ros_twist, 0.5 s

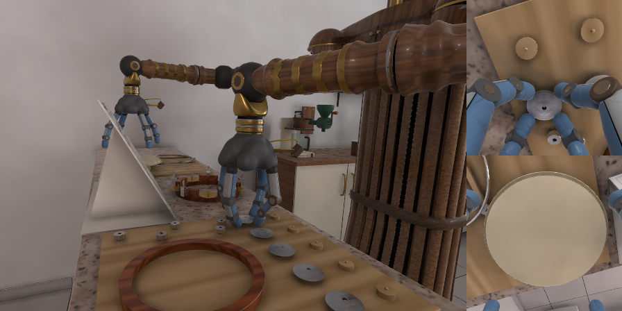R 799 -486 992, 0 0 -100, 89 45 0, 195, tips 0 -110 179, 109 0 179, 0 109 179, -109 0 179. L 603 137 898, 0 0 -100, -50 87 0, 42, tips 0 31 180, 30 0 180, 0 -31 180, -31 0 181. Base. Camera 864 655 1121, -39 -91 -16, -92 39 3

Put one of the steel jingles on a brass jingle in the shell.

right_twist: {linear: {x: 0.000, y: 0.001, z: 0.001}, angular: {x: 0.00, y: 0.00, z: 0.00}}
right_gripper: {position: 0.195}
right_thumb: {thumb_x: 0.000, thumb_y: 0.000, thumb_z: 0.000}
right_index: {index_x: 0.000, index_y: 0.000, index_z: 0.000}
right_middle: {middle_x: 0.000, middle_y: 0.000, middle_z: 0.000}
right_ring: {ring_x: 0.000, ring_y: 0.000, ring_z: 0.000}
left_twist: {linear: {x: 0.014, y: -0.038, z: 0.064}, angular: {x: -0.01, y: -0.01, z: -0.37}}
left_gripper: {position: 0.025}
left_thumb: {thumb_x: 0.000, thumb_y: -0.020, thumb_z: -0.007}
left_index: {index_x: -0.030, index_y: 0.000, index_z: -0.012}
left_middle: {middle_x: 0.000, middle_y: 0.025, middle_z: -0.011}
left_ring: {ring_x: 0.016, ring_y: 0.000, ring_z: -0.011}
cmd_vel: {linear: {x: 0.000, y: 0.000}, angular: {z: 0.000}}
